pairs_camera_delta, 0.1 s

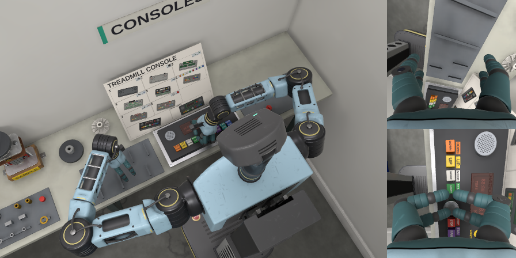R 23 33 1467, -34 51 79, -45 -83 34, 4, tips 19 -11 106, 19 10 105, -19 9 105, -19 -9 105. L -290 136 1364, 1 38 92, -68 -67 29, 112, tips 18 66 131, 19 -66 131, -19 -66 131, -19 66 131. Base. Camera 1435, 0 -38 -92

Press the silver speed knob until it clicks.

R: position x=+0 y=+4 z=+10 rotation rx=+0.0 ry=+0.0 rz=+0.0 grip=+7 thumb thumb_x=+0 thumb_y=-3 thumb_z=+2 index index_x=+0 index_y=+5 index_z=+4 middle middle_x=+0 middle_y=+5 middle_z=+4 ring ring_x=+0 ring_y=-5 ring_z=+4 | L: position x=+0 y=+0 z=+0 thumb thumb_x=+0 thumb_y=-1 thumb_z=+0 index index_x=+0 index_y=+0 index_z=+0 middle middle_x=+0 middle_y=+0 middle_z=+0 ring ring_x=+0 ring_y=-1 ring_z=+0 | base forward=+0 left=+0 turn_left=+0.0
